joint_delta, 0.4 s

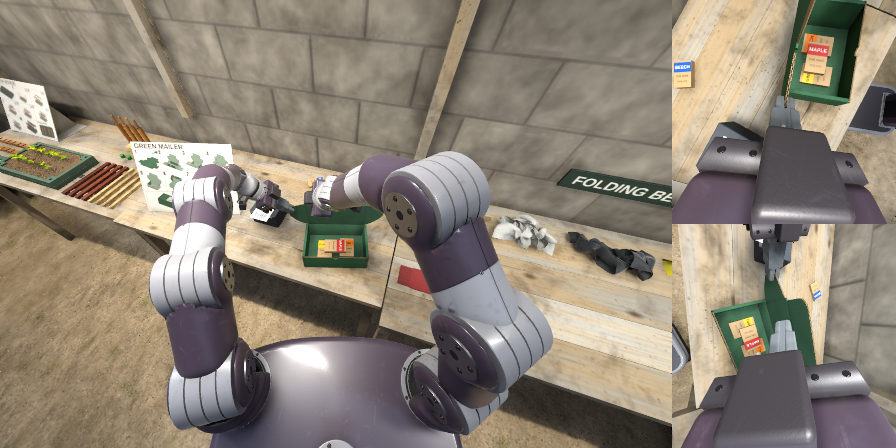R joints -30 13 27 95 -44 3 -20, 523 67 1120, 60 29 -75, 79 -6 61, 0. L joints 13 49 26 52 -134 -62 49, 599 169 1006, 14 -62 -77, -99 -2 -17, 2. Torso joints 781. Base. Head 0 51. Camera 17 2 1651, 62 0 -78, 0 -100 0

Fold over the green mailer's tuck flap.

R506713174564862561105500 L508411587575583584357499 B500500500 E499500
